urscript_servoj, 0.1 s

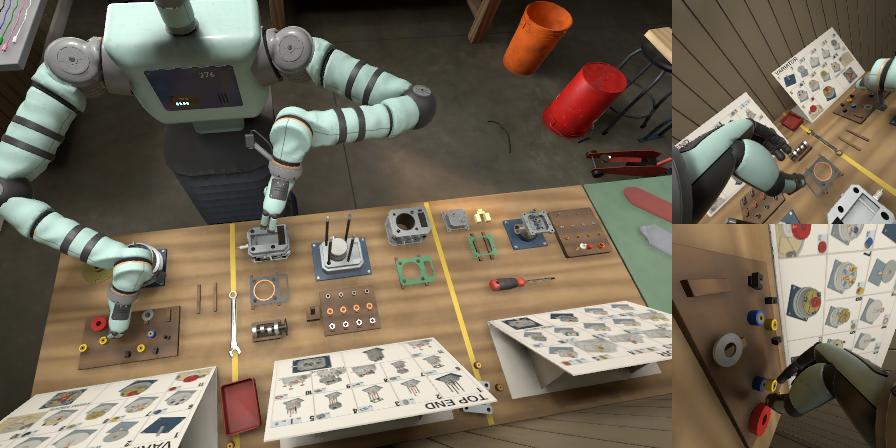R joints 66 48 -85 93 54 -102 93, 545 -282 47, -1 -64 -77, 100 0 -1, 9, tips 13 24 104, 12 55 106, 5 37 62. L joints 65 72 -45 137 92 -87 102, 407 135 279, -5 -26 -97, -98 17 0, 30, tips 13 -18 105, 18 -61 105, 4 -60 105. Torso joints 278. Base. Camera 775 202 965, -43 10 -89, 14 99 5
servoj([1.1478, 0.8423, -1.4755, 1.6179, 0.9365, -1.7746, 1.6290]) # right
rq_move(225) # right
set_thumb([0.013, 0.024, 0.104]) # right
set_index([0.012, 0.055, 0.106]) # right
set_middle([0.005, 0.037, 0.062]) # right
servoj([1.1372, 1.2614, -0.7772, 2.3987, 1.6048, -1.5261, 1.7764]) # left
rq_move(161) # left
set_thumb([0.013, -0.018, 0.105]) # left
set_index([0.018, -0.061, 0.105]) # left
set_middle([0.004, -0.060, 0.105]) # left
set_torso([0.278])
set_base([0.000, 0.000, 0.0000])

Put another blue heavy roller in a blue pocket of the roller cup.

servoj([1.1460, 0.8371, -1.4799, 1.6083, 0.9197, -1.7660, 1.6243]) # right
rq_move(227) # right
servoj([1.1363, 1.2617, -0.7766, 2.3989, 1.6047, -1.5249, 1.7759]) # left
set_index([0.018, -0.060, 0.105]) # left
set_middle([0.004, -0.061, 0.105]) # left
set_base([0.000, 0.000, 0.0001])
